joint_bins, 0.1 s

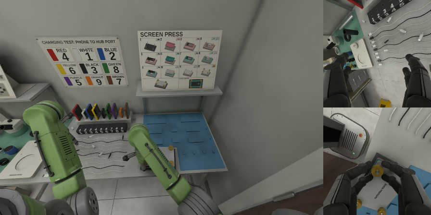R joints -45 -12 73 51 60 -147 75, 385 103 68, 0 0 -100, 87 49 0, 20, tips 18 -18 146, 18 18 146, -18 18 146, -18 -18 146. L joints 33 -29 96 63 116 131 163, 417 505 223, 19 47 -86, -26 -82 -50, 126, tips 18 74 147, 18 -74 146, -18 -74 146, -18 74 147. Torso joints 664. Base. Camera 116 5 717, 74 3 -67, 4 -100 0

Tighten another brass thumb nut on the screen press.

128 128 126 129 127 129 83 40 128 128 128 128 128 128 128 128 128 128 128 128 128 127 127 129 129 127 129 255 128 128 128 128 128 128 128 128 128 128 128 128 130 128 128 128
